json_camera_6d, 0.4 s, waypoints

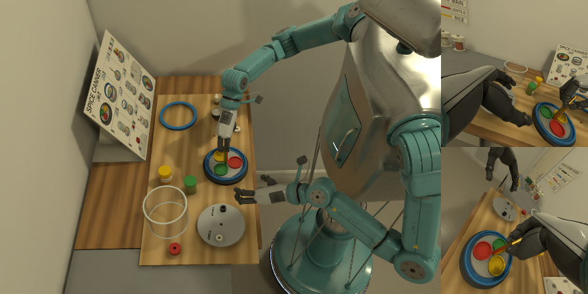R 18 -2 1343, -3 64 77, -34 72 -61, 4, tips 15 37 124, 25 56 126, 7 57 125. L 91 113 1214, -43 -19 88, 85 -42 32, 80, tips 15 0 125, 21 -94 126, 4 -94 125. Base. Camera 1180, -1 -62 -79
{"right": {"position": [0.018, -0.002, 1.343], "rotation": [0.942, 0.278, -0.190, -0.335, 0.718, -0.610], "gripper": 0.004, "thumb": [0.015, 0.037, 0.124], "index": [0.025, 0.056, 0.126], "middle": [0.007, 0.057, 0.125]}, "left": {"position": [0.091, 0.113, 1.214], "rotation": [-0.309, -0.887, -0.343, 0.849, -0.420, 0.320], "gripper": 0.080, "thumb": [0.015, 0.000, 0.125], "index": [0.021, -0.094, 0.126], "middle": [0.004, -0.094, 0.125]}, "base": [0.000, 0.000, 0.000]}

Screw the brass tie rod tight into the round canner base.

{"right": {"position": [0.018, -0.001, 1.342], "rotation": [0.354, 0.750, -0.558, -0.934, 0.257, -0.248], "gripper": 0.000, "thumb": [0.016, 0.048, 0.120], "index": [0.022, 0.047, 0.123], "middle": [0.006, 0.050, 0.122]}, "left": {"position": [0.091, 0.113, 1.214], "rotation": [-0.310, -0.887, -0.343, 0.849, -0.420, 0.321], "gripper": 0.080, "thumb": [0.016, 0.000, 0.125], "index": [0.021, -0.094, 0.126], "middle": [0.004, -0.094, 0.125]}, "base": [0.000, 0.000, 0.000]}
